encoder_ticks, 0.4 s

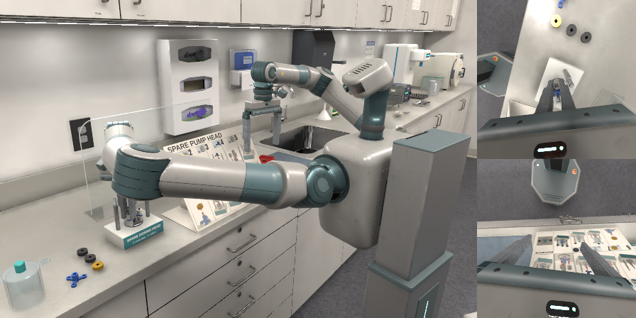R joints 116 6 -79 101 -62 98 -81, 434 79 235, 0 0 -100, 0 100 0, 128. L joints -24 107 26 101 105 -87 -30, 488 572 89, 1 0 -100, 74 67 0, 16. Torso joints 637. Base. Camera -479 891 615, 75 -57 -34, -61 -79 0
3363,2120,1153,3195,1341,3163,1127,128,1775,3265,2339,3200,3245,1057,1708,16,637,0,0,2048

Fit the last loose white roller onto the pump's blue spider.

3364,2120,1153,3195,1342,3163,1127,128,1775,3265,2338,3200,3246,1057,1708,28,636,0,0,2048
